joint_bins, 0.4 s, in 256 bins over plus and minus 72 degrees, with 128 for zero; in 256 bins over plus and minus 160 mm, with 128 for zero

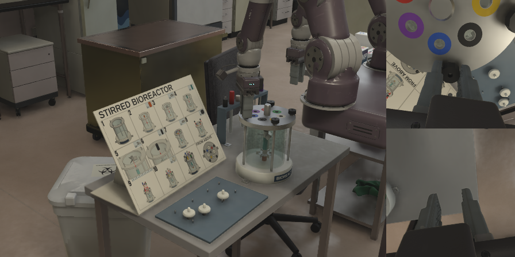R joints 20 28 27 99 0 25 -20, 413 -316 233, 0 0 -100, -1 -100 0, 30. L joints -23 24 34 101 0 21 -109, 383 54 223, 0 0 -100, -76 65 0, 23. Torso joints 842. Base. Camera -407 1241 782, 59 -70 -40, -76 -65 0

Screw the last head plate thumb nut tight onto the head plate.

128 128 128 128 128 128 128 82 128 128 128 128 127 127 46 0 128 128 128 128
